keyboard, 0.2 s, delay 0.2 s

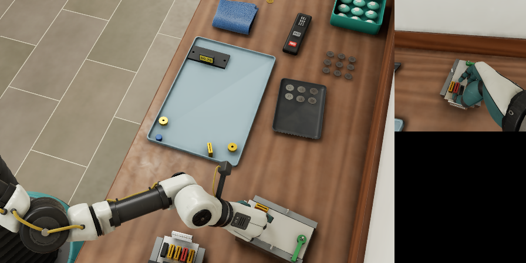R 146 1125 492, 28 82 50, 87 0 -49, 23, tips 14 20 124, 15 71 126, 7 45 63, -10 43 56, -22 42 51. Base. Camera 1192, 0 84 54, 100 0 0

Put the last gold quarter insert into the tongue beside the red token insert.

> a17 r4 w30 e8 z7 thumb 1 5 0 middle -1 0 3 ring 0 0 1 little 0 0 2
